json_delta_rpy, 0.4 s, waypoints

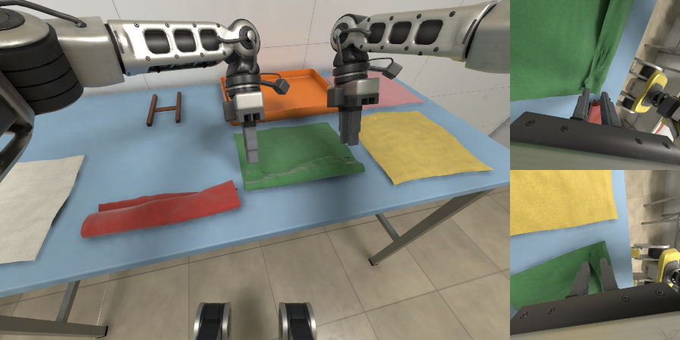R 470 -216 52, -51 -12 -85, -83 -18 52, 20. L 413 7 53, -53 -11 -84, -82 -18 55, 20. Base. Head 0 49. Camera 118 0 344, 66 0 -75, 0 -100 0

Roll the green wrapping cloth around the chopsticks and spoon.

{"right": {"position": {"x": 39.1, "y": 8.6, "z": 2.7}, "rotation": {"roll": 1.7, "pitch": -6.6, "yaw": -0.2}}, "left": {"position": {"x": 42.7, "y": 9.9, "z": 2.0}, "rotation": {"roll": 1.4, "pitch": -7.4, "yaw": -0.1}}, "head": {"pan": -0.1, "tilt": 0.0}}
